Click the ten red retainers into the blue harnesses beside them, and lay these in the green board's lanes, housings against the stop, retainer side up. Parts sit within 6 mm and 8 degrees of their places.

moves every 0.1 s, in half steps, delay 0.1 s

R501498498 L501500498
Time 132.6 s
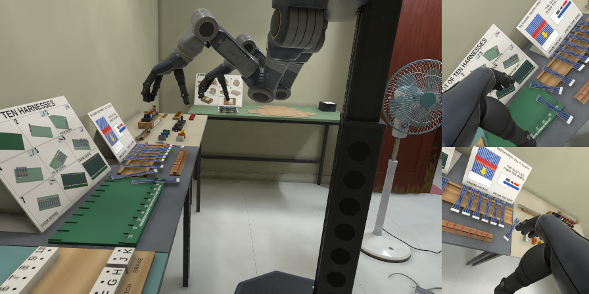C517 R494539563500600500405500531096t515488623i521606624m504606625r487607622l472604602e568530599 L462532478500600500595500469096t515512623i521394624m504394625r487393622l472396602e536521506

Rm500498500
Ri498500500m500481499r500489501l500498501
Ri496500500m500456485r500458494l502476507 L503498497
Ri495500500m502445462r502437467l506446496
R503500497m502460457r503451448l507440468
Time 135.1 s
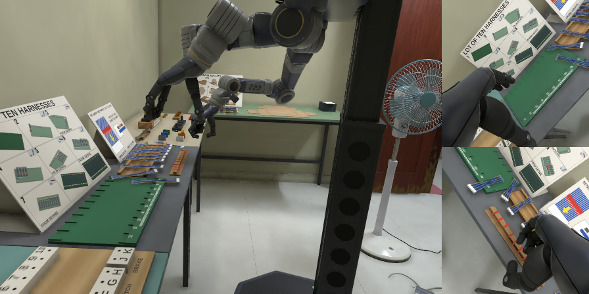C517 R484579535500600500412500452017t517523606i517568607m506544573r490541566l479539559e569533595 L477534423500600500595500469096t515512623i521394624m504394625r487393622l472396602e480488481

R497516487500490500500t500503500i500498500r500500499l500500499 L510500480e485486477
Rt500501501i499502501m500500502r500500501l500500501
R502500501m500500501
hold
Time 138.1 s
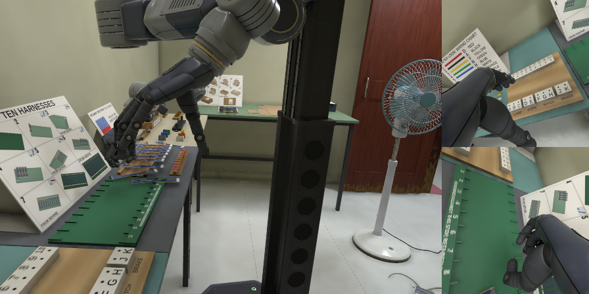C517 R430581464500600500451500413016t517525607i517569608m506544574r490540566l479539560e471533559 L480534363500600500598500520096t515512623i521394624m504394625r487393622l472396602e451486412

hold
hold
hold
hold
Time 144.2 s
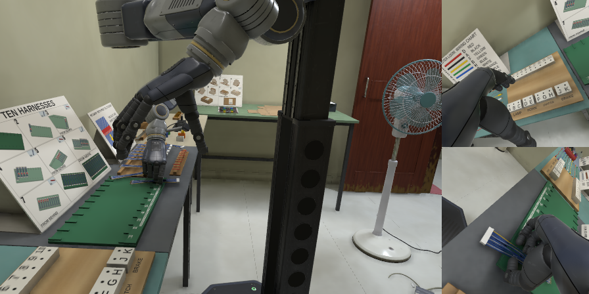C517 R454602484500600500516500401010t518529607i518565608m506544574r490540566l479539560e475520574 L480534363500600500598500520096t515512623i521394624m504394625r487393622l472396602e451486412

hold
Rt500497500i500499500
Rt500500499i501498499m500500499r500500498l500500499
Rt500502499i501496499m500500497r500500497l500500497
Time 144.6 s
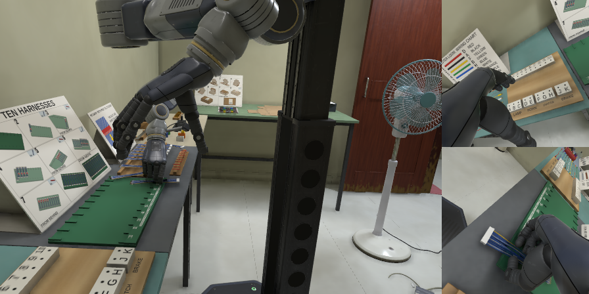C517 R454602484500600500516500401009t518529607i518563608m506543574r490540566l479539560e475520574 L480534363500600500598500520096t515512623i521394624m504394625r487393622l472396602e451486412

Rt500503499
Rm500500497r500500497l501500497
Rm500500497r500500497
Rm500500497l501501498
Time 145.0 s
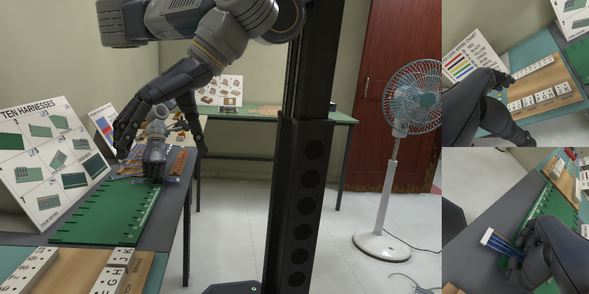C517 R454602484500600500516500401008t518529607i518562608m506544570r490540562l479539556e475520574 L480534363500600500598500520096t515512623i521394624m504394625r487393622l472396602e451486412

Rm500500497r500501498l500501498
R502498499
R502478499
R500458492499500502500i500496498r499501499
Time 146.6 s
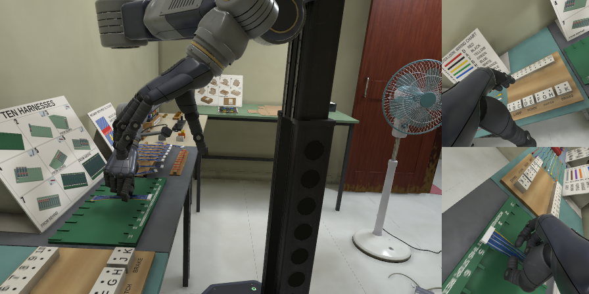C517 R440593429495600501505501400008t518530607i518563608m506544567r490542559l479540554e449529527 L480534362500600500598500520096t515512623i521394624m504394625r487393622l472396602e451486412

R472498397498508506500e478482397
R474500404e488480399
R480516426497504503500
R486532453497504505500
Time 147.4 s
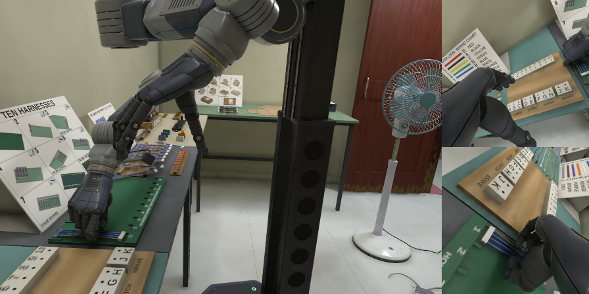C517 R434602402490600501500501400008t518530607i518563608m506544567r490542559l479540554e450527501 L480534362500600500598500520096t515512623i521394624m504394625r487393622l472396602e451486412

hold
R501498502499500502500
hold
hold
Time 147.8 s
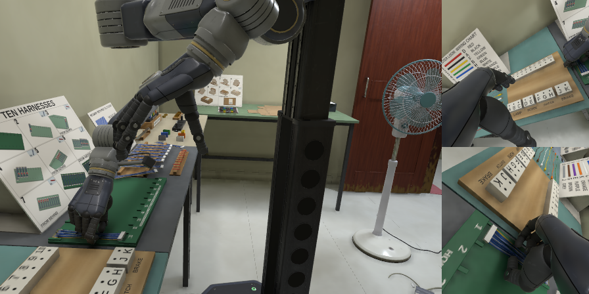C517 R433602402490599500500500400008t518529607i518563608m506544567r490542559l479540554e450527501 L480534362500600500598500520096t515512623i521394624m504394625r487393622l472396602e451486412

hold
hold
hold
R501498504
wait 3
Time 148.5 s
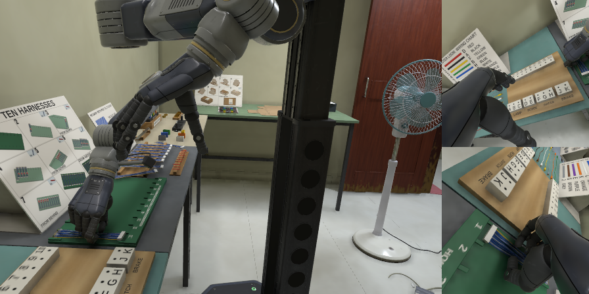C517 R433602403489599500500500400008t518529607i518563608m506544567r490542559l479540554e450527501 L480534362500600500598500520096t515512623i521394624m504394625r487393622l472396602e451486412

R502498499500496500500
R503498497500490500500
R507498498
R510500501
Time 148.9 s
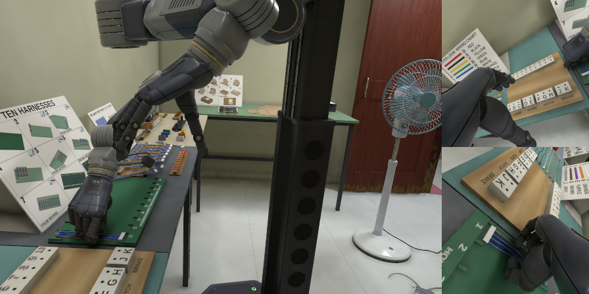C517 R434602402490599500504500400008t518529607i518563608m506544567r490542559l479540554e450527500 L480534362500600500598500520096t515512623i521394624m504394625r487393622l472396602e451486412

R512500503
R511498505t499502498m500501499
hold
hold
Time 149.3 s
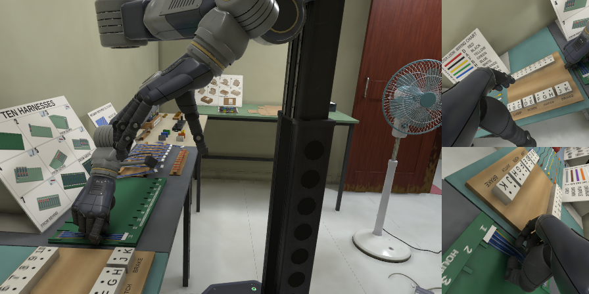C517 R435602402489599500504500400009t518530607i518563608m506544566r490542559l479540554e450527501 L480534362500600500598500520096t515512623i521394624m504394625r487393622l472396602e451486412

hold
hold
R504496501t499501499i501497498
R504494501501500498500i500499500
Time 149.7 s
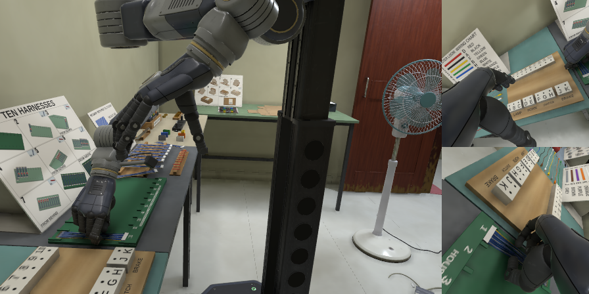C517 R435602402490599500504500400009t517530607i518563608m506545566r490542559l479540554e450527501 L480534362500600500598500520096t515512623i521394624m504394625r487393622l472396602e451486412

R503492503t500499500i500501500
R501488502499500498500t501497500i500502500
R500472506499498498500t501496501i500504500e487488509
R500460516t500496500i499505500m500499503r500500502l500500502
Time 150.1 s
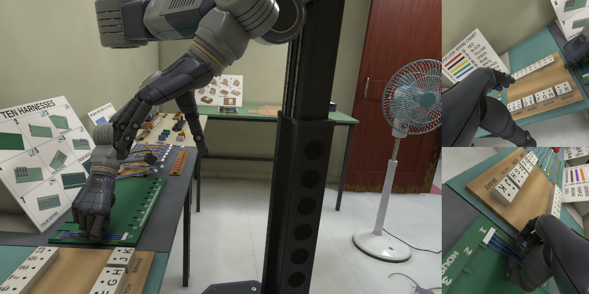C517 R436599402492600500505500400013t517527607i518565608m506545566r490542559l479540554e449526502 L480534362500600500598500520096t515512623i521394624m504394625r487393622l472396602e451486412

R499466543501496498500m500499505r500500503l500499504
R500478570501492498500t500499499m500500506
R498488591501488496500m500500505r500500502l501499503
R499496603501486496500r500500502l500500502e509510591
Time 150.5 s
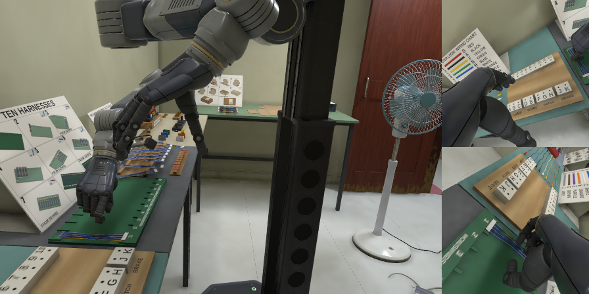C517 R435594416493600499510500400016t517525606i517569608m506544572r490542563l479539558e447527517 L480534362500600500598500520096t515512623i521394624m504394625r487393622l472396602e451486412

R498500607501486498500e514506593
R498500607501486498500r500500501l500500501e524506589
R500500608501486496500r500499501e529504584
R500500608501486496500e531502579
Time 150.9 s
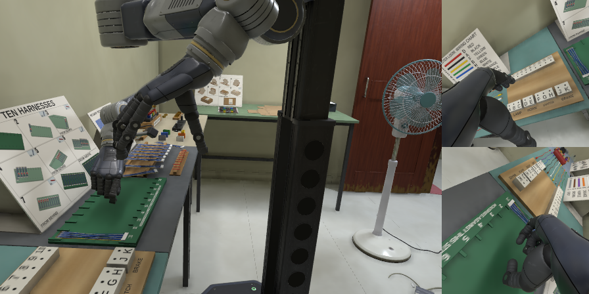C517 R434594439494600498520500402016t517525606i517569608m506544574r490541565l478539559e452529537 L480534362500600500598500520096t515512623i521394624m504394625r487393622l472396602e451486412

R498502607501486496500r500499501e532498573
R498502607503486497500r500499501
R498500607503486497500
R498500607503486497500
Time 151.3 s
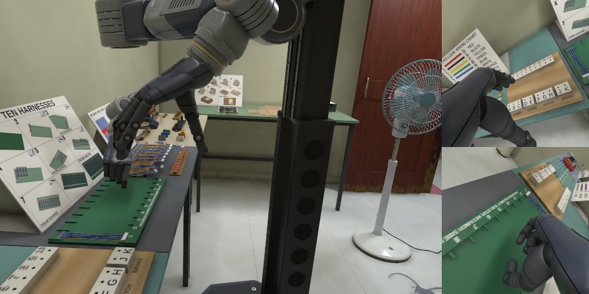C517 R433594462496600499530500405016t517525606i517569608m506544574r490540566l478539560e460528553 L480534363500600500598500520096t515512623i521394624m504394625r487393622l472396602e451486412

R496500607503486497500e533486554
R496500607501488496500e530482550
R497502603501488496500e528484541
R498508591502488499500e523486531
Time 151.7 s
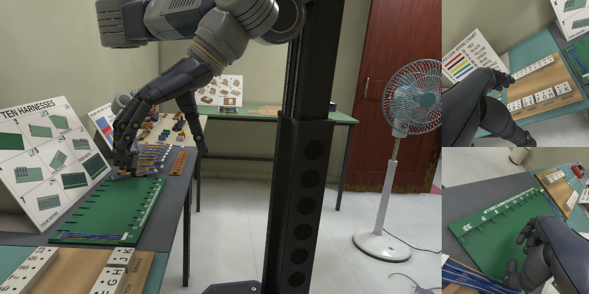C517 R431594485499600499539499408016t517525606i517569608m506544574r490540566l478539560e468526564 L480534363500600500598500520096t515512623i521394624m504394625r487393622l472396602e451486412

R500518562502492499500
R499526533503496497500
R501520511
hold
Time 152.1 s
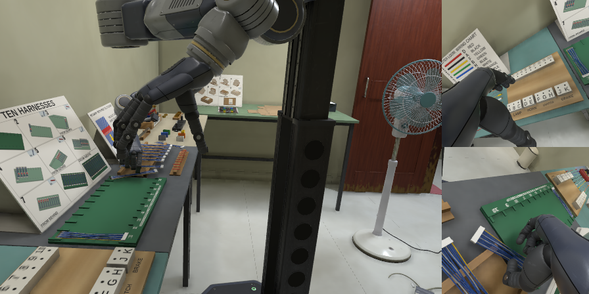C517 R431598494500600500543500410016t517525606i517569608m506544574r490540566l478539560e470525566 L480534363500600500598500520096t515512623i521394624m504394625r487393622l472396602e451486412

hold
R502498501
hold
R502506501
R500514500500498500500
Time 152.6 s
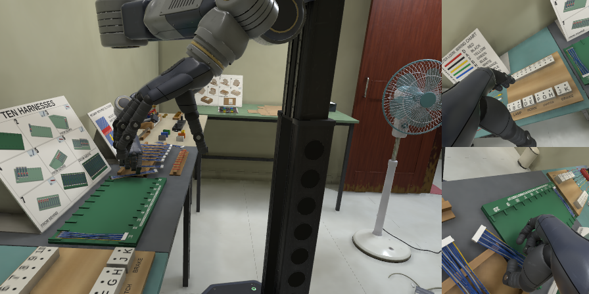C517 R431599494500600500543500410016t517525606i517569608m506544574r490540566l478539560e470526566 L480534363500600500598500520096t515512623i521394624m504394625r487393622l472396602e451486412

R502516501
R502514501
R502508501
hold
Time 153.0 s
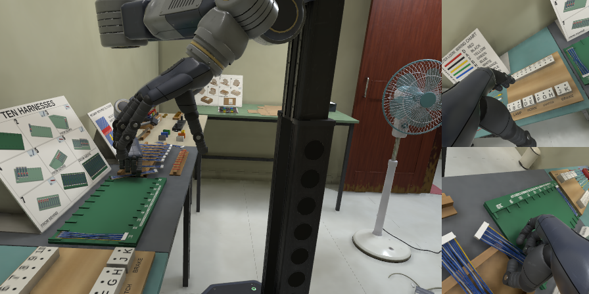C517 R431602494500600500543500410016t517525606i517569608m506544574r490540566l478539560e470527565 L480534363500600500598500520096t515512623i521394624m504394625r487393622l472396602e451486412

hold
hold
hold
R502500499
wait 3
R501498498t500505500i501494499
hold
Ri501495500
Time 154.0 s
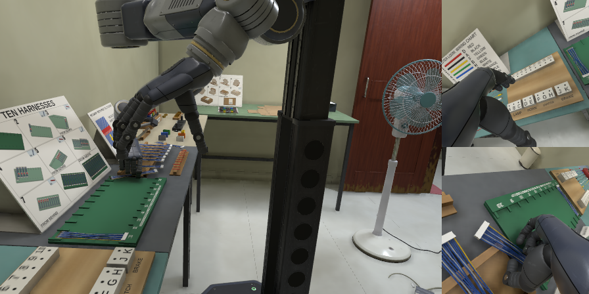C517 R431602494500600500543500410012t517527606i517566608m506544574r490540566l478539560e470527564 L480534363500600500598500520096t515512623i521394624m504394625r487393622l472396602e451486412

Rt500502500i500497500
Rt500498500i500499500
Rt500500499i500498498m500500498r500501498l501500498
Rt500500499m500500497r500500497
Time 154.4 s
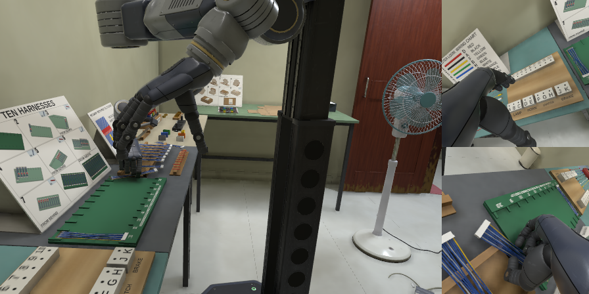C517 R431602494500600500543500410010t517528606i518563608m506544574r490540566l478539559e470527564 L480534363500600500598500520096t515512623i521394624m504394625r487393622l472396602e451486412

Rt500502499i500497499m500500497r500500497l501500497
Rm500500497r500500497
Rm500500497r500500497l500500498
Rt500502499i500497499m500500497l500501498
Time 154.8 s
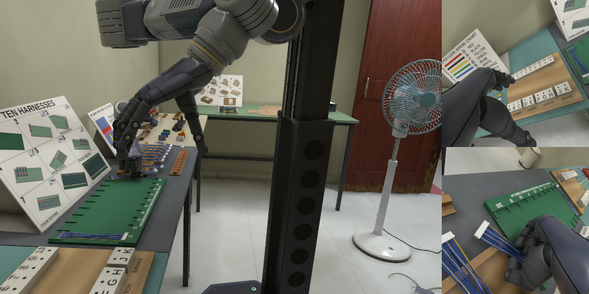C517 R431602494500600500543500410008t517529606i518562607m506544570r490540562l479539556e470527564 L480534363500600500598500520096t515512623i521394624m504394625r487393622l472396602e451486412

R502488501499500502500r500501498
R502466499499500504500m500501498l500501498
R502454484497502503500
R502460461497506503500e487490501
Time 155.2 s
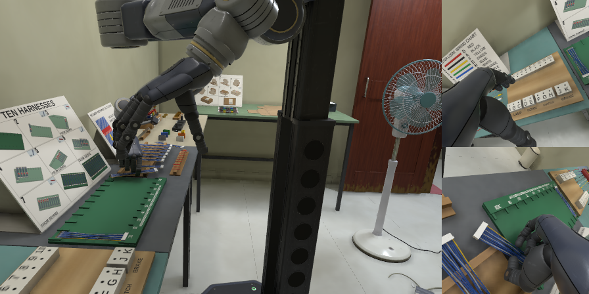C517 R431598493498600500543500410008t518530606i518562607m506544567r490541560l479540554e470526566 L480534363500600500598500520096t515512623i521394624m504394625r487393622l472396602e451486412

R501474434499510504500e477496486
R500488409499514504500e470508467
R499496394498516506500e464514455
R498498392498516506500e462514448
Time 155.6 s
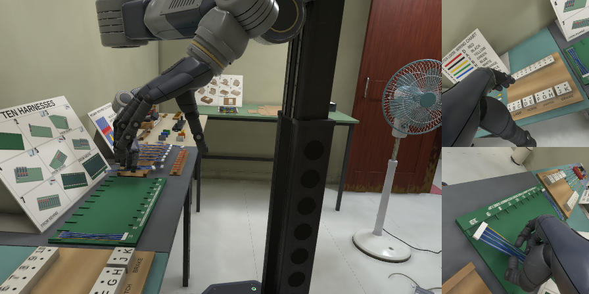C517 R431593477496600499535500406008t518530606i518562607m506545566r490541560l478540553e464526560 L480534363500600500598500520096t515512623i521394624m504394625r487393622l472396602e451486412

R498498392498518506500e462512442
R500500392497518505500e461510436
R500500392497516505500
R500498392498518506500
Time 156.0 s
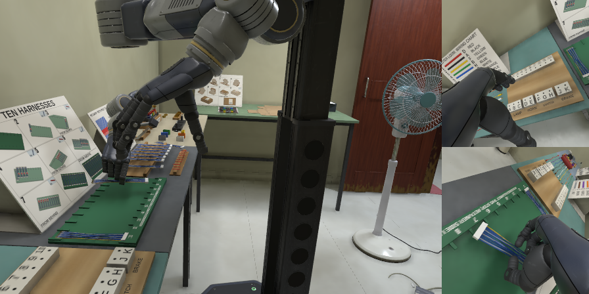C517 R430593453492600498523500403008t518530606i518562607m506545566r490541560l478540553e456528546 L480534363500600500598500520096t515512623i521394624m504394625r487393622l472396602e451486412

R498498392498518506500
R499500390498518506500e466500412
R500500392498516506500e471494409
R499498396498516508500e479494407
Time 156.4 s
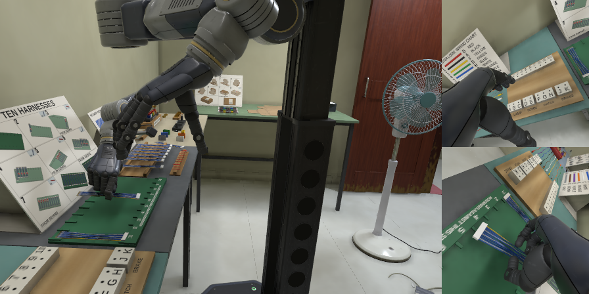C517 R430593429489599499510500401008t517530606i518562607m506545566r490541560l478540553e449528527 L480534362500600500598500520096t515512623i521394624m504394625r487393622l472396602e451486412

R497508412498514508500e489496416
R498526437498510506500
R499538467500506506500
R501542490500504506500
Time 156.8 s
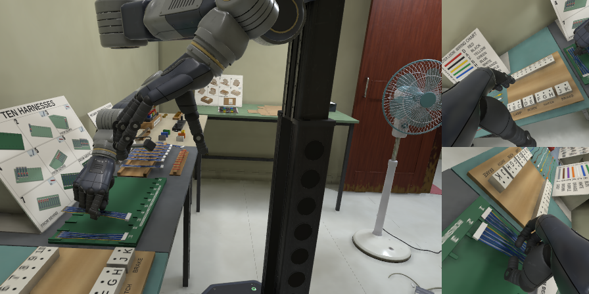C517 R430597412485599500502500400008t517530606i518562607m506545566r490541560l478540553e448528512 L480534362500600500598500520096t515512623i521394624m504394625r487393622l472396602e451486412

R501532502498502506500
R501514504
hold
hold
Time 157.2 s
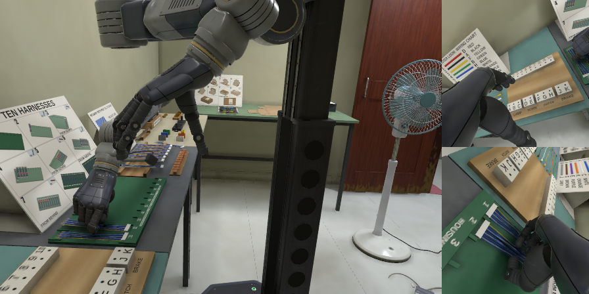C517 R430602411482598500501500400008t517530606i518562607m506545566r490541560l478540553e450530511 L480534362500600500598500520096t515512623i521394624m504394625r487393622l472396602e451486412

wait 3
R501498502
hold
hold
R505498503
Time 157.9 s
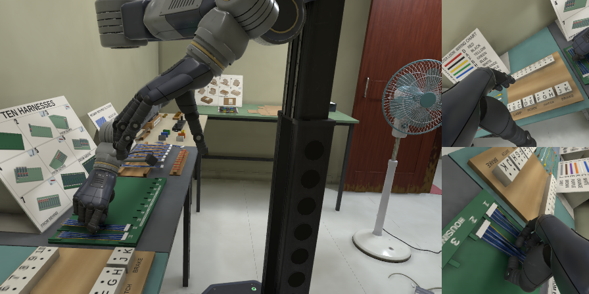C517 R430602411482598500501500400008t517530606i518562607m506545566r490541560l478540553e450530511 L480534362500600500598500520096t515512623i521394624m504394625r487393622l472396602e451486412

R510500503500502500500
R510500501
R510498501
hold
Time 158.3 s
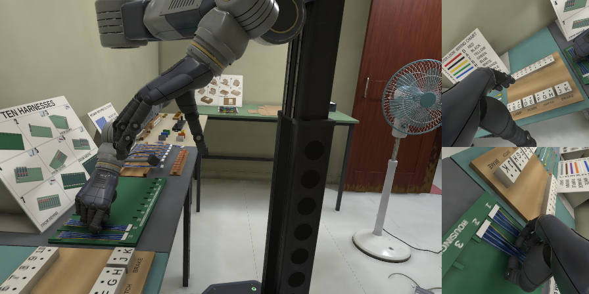C517 R432602412482598500500500400008t517530606i518562607m506545566r490541560l478540553e451531512 L480534362500600500598500520096t515512623i521394624m504394625r487393622l472396602e451486412

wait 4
R504498501
hold
hold
R504496501t500501500i500498499
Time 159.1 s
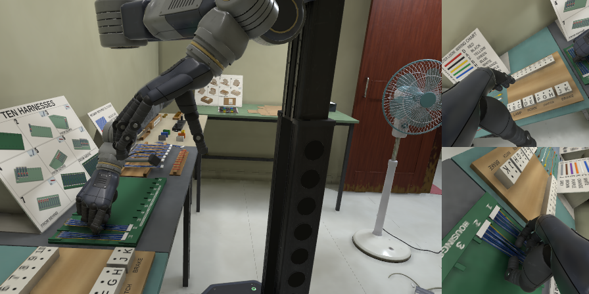C517 R432602412482598500500500400008t517530606i518562608m506545566r490541560l478540553e451531512 L480534362500600500598500520096t515512623i521394624m504394625r487393622l472396602e451486412

R504494501501500498500t501500500i500499500
R504492501t500498500i500502500
R503488503499500498500t500496501i500503500
R502474509499500498500t500495501i500505500
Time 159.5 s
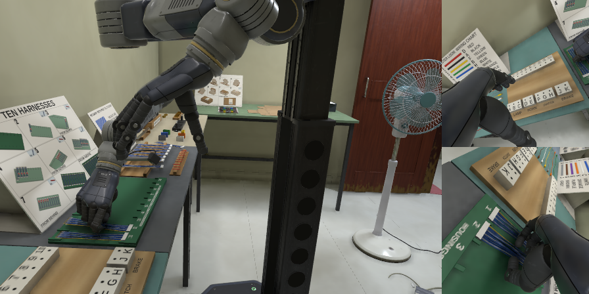C517 R433601411484599500500500400011t517528607i518564608m506545566r490541560l478540553e450531512 L480534362500600500598500520096t515512623i521394624m504394625r487393622l472396602e451486412

R499460518t500498500i499504500m500499503r500500502l500500502
R503464542501502498500t500499499i499503500m500499505r500499503l500499504e496496547
R507478572501506496500m500500506r500498503e508506570
R512492594501508496500m500500504r500499503l501499503e526514590
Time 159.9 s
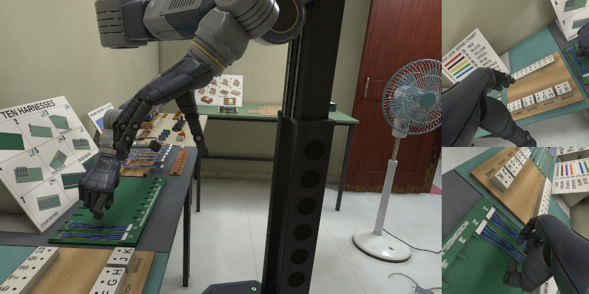C517 R433594420486599500498500400015t517525606i517568608m506544571r490540562l478539557e450531522 L480534362500600500598500520096t515512623i521394624m504394625r487393622l472396602e451486412

R513498607501506498500m500500503e538516597
R514500609501506498500r500500502l500500502e546512597
R514500609501508496500r500500502e551506595
R512500609501508496500l500500501e552496591
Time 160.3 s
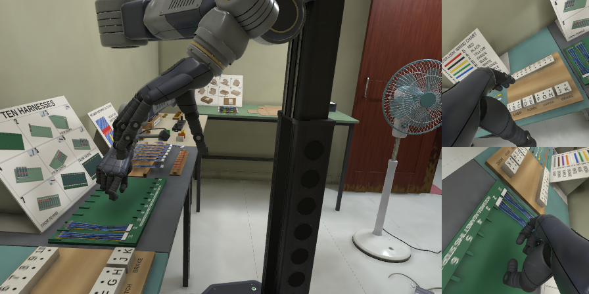C517 R435594444487599501492500400016t517525606i517568608m506544574r490540565l478539559e460534544 L480534363500600500598500520096t515512623i521394624m504394625r487393622l472396602e451486412

R512500609501508496500r500501501e551486588
R512500609501506496500e549476586
R512502609501506498500e548466583
R512502609501508498500
